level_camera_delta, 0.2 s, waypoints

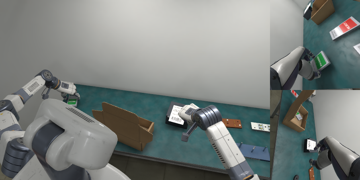R 216 817 621, 30 93 23, -62 0 79, 21, tips 15 22 124, 15 72 125, 6 43 74, -10 40 66, -22 39 60. L -393 981 938, -1 97 22, -100 0 -2, 31, tips 15 -16 124, 14 -80 125, 6 -44 64, -10 -41 58, -21 -40 52. Camera 1028, -2 70 71, 100 3 0

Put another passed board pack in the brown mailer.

R500500499500500500499t500500500i501500500m500500500r500500501l500500500 L528442481500516500485t502480496i502522496m500499498r499499499l500499499
